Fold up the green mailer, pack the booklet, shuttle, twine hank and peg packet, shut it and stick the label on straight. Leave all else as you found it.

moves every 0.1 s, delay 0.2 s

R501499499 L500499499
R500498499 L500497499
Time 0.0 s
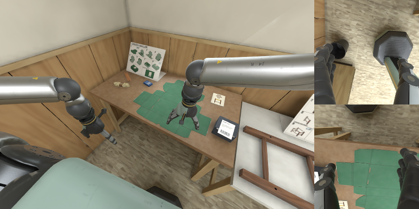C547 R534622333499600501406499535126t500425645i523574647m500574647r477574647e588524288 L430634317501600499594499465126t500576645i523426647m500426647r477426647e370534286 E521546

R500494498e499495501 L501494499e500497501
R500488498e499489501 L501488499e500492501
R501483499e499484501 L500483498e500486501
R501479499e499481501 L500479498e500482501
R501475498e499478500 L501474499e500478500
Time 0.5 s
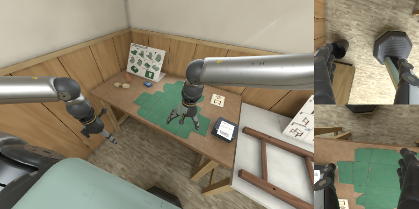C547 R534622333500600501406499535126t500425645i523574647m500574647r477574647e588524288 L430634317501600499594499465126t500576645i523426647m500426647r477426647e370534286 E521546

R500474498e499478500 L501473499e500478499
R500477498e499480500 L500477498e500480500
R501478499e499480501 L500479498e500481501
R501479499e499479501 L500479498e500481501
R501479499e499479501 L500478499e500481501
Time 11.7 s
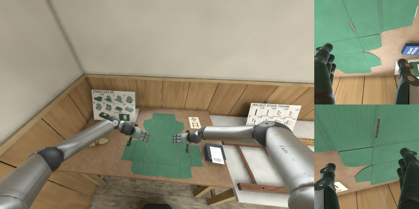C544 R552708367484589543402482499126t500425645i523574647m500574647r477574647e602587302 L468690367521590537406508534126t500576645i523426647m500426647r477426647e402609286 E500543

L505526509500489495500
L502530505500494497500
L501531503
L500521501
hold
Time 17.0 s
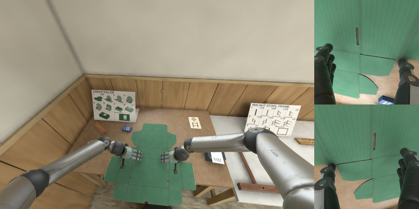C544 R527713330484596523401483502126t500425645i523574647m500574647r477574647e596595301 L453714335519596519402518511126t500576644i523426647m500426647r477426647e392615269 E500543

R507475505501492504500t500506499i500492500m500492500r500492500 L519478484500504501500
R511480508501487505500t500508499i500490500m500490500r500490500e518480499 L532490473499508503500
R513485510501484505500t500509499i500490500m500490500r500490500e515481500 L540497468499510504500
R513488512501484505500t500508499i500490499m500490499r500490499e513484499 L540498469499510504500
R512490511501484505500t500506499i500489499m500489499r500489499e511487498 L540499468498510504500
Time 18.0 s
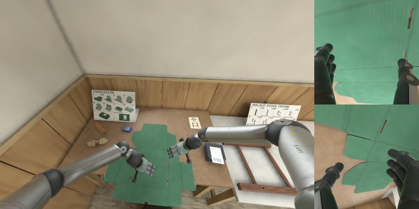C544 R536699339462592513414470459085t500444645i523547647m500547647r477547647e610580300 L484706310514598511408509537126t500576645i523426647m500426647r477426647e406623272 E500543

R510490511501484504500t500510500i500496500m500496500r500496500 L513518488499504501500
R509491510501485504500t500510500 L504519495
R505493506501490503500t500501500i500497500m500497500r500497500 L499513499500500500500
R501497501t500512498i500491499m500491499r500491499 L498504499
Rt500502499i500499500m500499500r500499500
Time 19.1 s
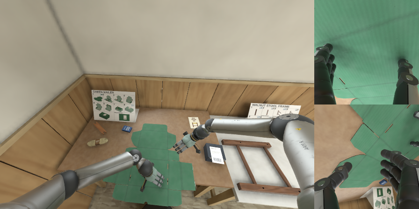C544 R542694345452588501433465435059t500460645i523537647m500537647r477537647e610576301 L492715303511599509411506544126t500576645i523426647m500426647r477426647e413626272 E500543

hold
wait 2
L500501499
L500503499
L499504499
L499505499t500499500
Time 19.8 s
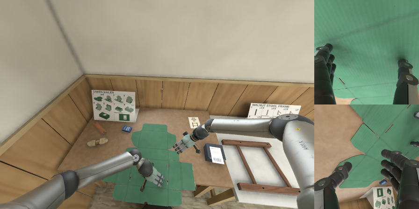C544 R542694345452588501433465435060t500460645i523537647m500537647r477537647e609576301 L492715303511599509411506544126t500576645i523426647m500426647r477426647e413626272 E500543

R499499499 L499506499
hold
Lt500497501
hold
Lt500496501
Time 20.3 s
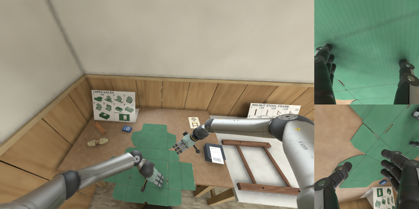C544 R541694345452588501433465435060t500460645i523537647m500537647r477537647e609576302 L492716303510599510410504544126t500578644i523426647m500426647r477426647e414627272 E500543

L498503499
Lt500495502
L498503498503500497500
L498503496510500497500
L499503494516501497500t500494503i500502501
L499504493518501497500
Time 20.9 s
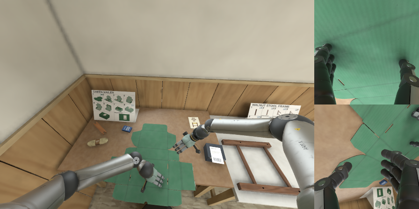C544 R541694345452588501433465435060t500460645i523537647m500537647r477537647e609576301 L492716303511598517410502544126t500577644i523424646m500426647r477426647e410626270 E500543

L499505493519501498500
L500506493519500498500
L498507495515500499500t500494503i500504502
L497506498508500500500t500493503
Lt500493503
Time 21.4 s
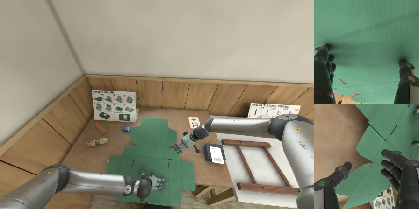C544 R542694345452588501433465435060t500460645i523537647m500537647r477538647e609576302 L493715301515588546410492544126t500577644i523424646m500426647r477426647e406620278 E500543

Li500506502
hold
R499503503499503500500 Li500508503
R499511509496509500500 L499505500
R496516512494513501500 Li500509503
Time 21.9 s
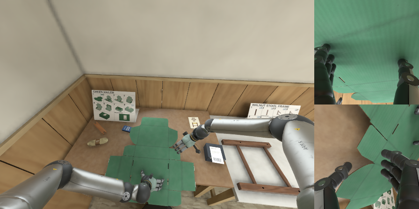C544 R541694346452588502432464436060t500460645i523538647m500538647r477538647e609577302 L492715301515587548410491543126t500576645i523423645m500426647r477426647e407619279 E500543

R493516511494513503500 Li500510504
R489513508494512506500 L498504499i500510504
R485509505495511510500 Li500511504
R483506504496509512500 Lt500494502i500511504
R483506503496508512500 Li500512504
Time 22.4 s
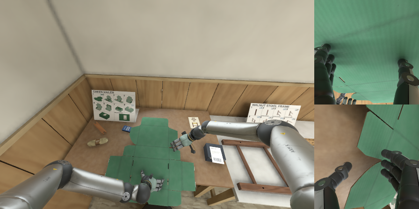C544 R537702351445584503424451458060t500460645i523538647m500538647r477538647e604587301 L492715301515587548410492543126t500576645i523423645m500426647r477426647e407619278 E500543

R481505504496507512500 Li500512505
R480504504497505511500 Li500512505
R480503504499503510500 Li500513505
R479502503499502510500
R484501501499502507500
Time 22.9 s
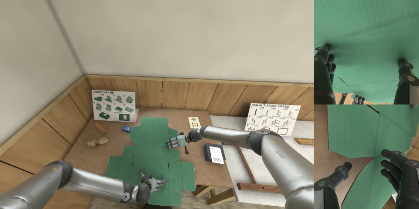C544 R526705353429570505432434469060t500460645i523538647m500538647r477538647e598597299 L492715301515587548410492543126t500575645i523424646m500426647r477426647e407619279 E500543

R492500501500501503500 Lt500495502i500514504
hold
hold
Li500514505
R499499499
R499499499501499500500t500502500i500498500m500498500r500498500 Li500514505
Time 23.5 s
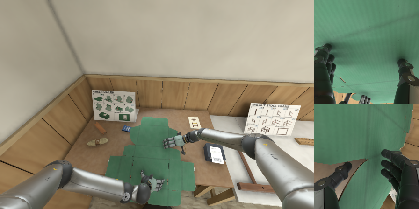C544 R522705354425566505436429470060t500460645i523538647m500538647r477538647e595600298 L493715301515587548410492543126t500575645i523425646m500426647r477426647e407619279 E500543

R500496498504497500500t500505500i500495500m500495500r500495500 L497506501502501500500
R500493497507494501500 L496506502503502499500i500515505
R501493497509493501500t500509498i500495499m500495499r500495499 L495506503501502498500
R502494497509492500500t500501500i500499500m500499500r500499500 L495506503499502497500e494495502
R502493496511491500500t500501500 L495506503499503496500
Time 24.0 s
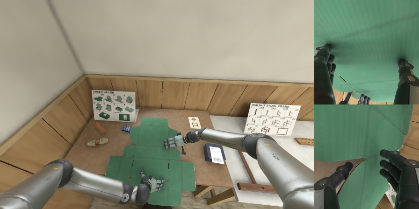C544 R522703353424565505439431462052t500464645i523534647m500534647r477534647e597599298 L493715301517586549411493544126t500576645i523425646m500426647r477426647e406618280 E500543

R502492495513490500500t500499500i500501500m500501500r500501500 L494506504499503494500
R502492494513489499500e508488503 L494506504498502494500
R501491494513489499500 L494506504497502493500i500512503
R500493492512490499500 L494509504497502492500i500508502
R500494490511490498500 L494512504498502492500t500494503i500504501
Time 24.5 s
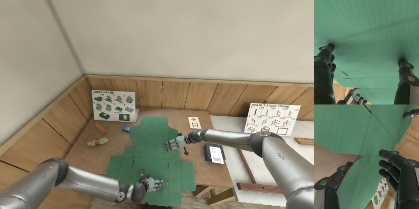C543 R523700351423564505448443437051t500464645i523533647m500533647r477533647e601594299 L492714301525585546411501546126t500576645i523432649m500426647r477426647e401615280 E500543

R500495490511491499500 L494513503501502491500i500501500
R500495490511492499500 L494513502505502490500t500493503i500499500
R501493487511491499500t500503500 L494513501506502490500i500497499
R502488483512490500500t500504500 L494513501506502490500i500496499
R502486482513489500500 L495513501505502491500i500495498
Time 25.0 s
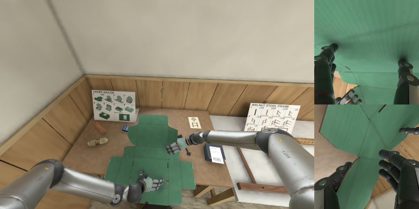C543 R524697346423564506459459419052t500463645i523533647m500533647r477533647e606590299 L491714302534579550412507548126t500576645i523435649m500426647r477426647e400616278 E500543

R502486482513489500500t500505500 L496512501504502492500i500494498e497506488
R502488480513489500500 Li500494498
R502491477513489500500t500506499e516494489 Li500494498
R501492477513489500500
R502493478512490500500t500506499 Li500497499
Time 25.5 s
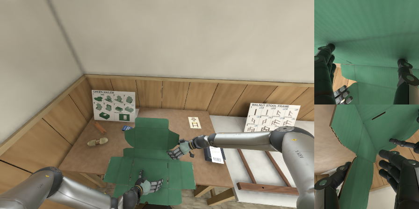C543 R526691336422562506477480405052t500463646i523533647m500533647r477533647e614585295 L491714301539571558413508548126t500575645i523428647m500426647r477426647e400619273 E500543

R501495486508494500500 L498510502
Rt500505499 Lt500495501
Lt500496501
hold
R500500498501499500500t500502499i500501500m500501500r500501500 Li500499500
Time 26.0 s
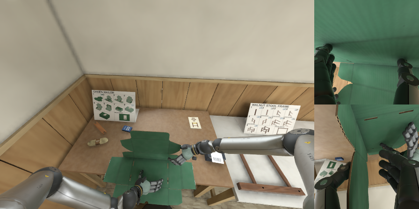C543 R527689329421561506488494401050t500466645i523533647m500533647r477533647e618583293 L490714302540571558413509548126t500575645i523425646m500426647r477426647e399619273 E500543

R501501492506495500500t500498500i500505500m500505500r500505500e504504494
R502502486511491499500t500493500i500508500m500508500r500508500e508505489 L498510501
R503503481514489499500t500488500i500511500m500511500r500511500 Lt500497502
R504504478515489499500t500485499i500511500m500511500r500511500
R504505478514489498500t500483499i500512500m500512500r500512500e507501491
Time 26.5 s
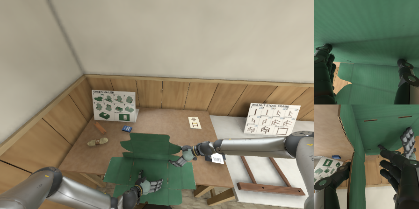C543 R527689325421561505497505400060t500461645i523539647m500539647r477539647e620584289 L490714301540571558413509549126t500575645i523425646m500426647r477426647e399619273 E500543

R504507480514488496500t500482498i500512500m500512500r500512500e507503490 Li500499500
R503508482513488495500t500482498i500512500m500512500r500512500e505503493 Lt500497501
R503509483513488494500t500484498i500511500m500511500r500511500e504503494
R504510485512488493500t500485498i500511500m500511500r500511500e502502496
R504511487512488493500t500487498i500511500m500511500r500511500e500501499
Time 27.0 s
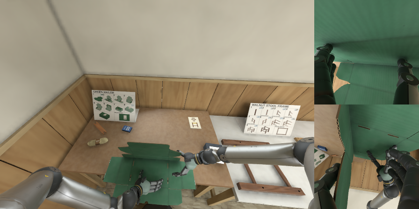C543 R530693314424565505520530407105t500434643i523557647m500557647r477557647e623585285 L490714302540571557413510549126t500575645i523426647m500426647r477426647e399619274 E500543

R505511487513488493500t500490499i500510500m500510500r500510500e501504496 Li500499499
R506511489512488492500t500499502i500508500m500508500r500508500e502504495
R507511490510488490500t500503503e499500501 Lt500498501
R506511492508489489500t500507504i500502500m500502500r500502500e496498507
R504509496507490487500t500508504e495501506
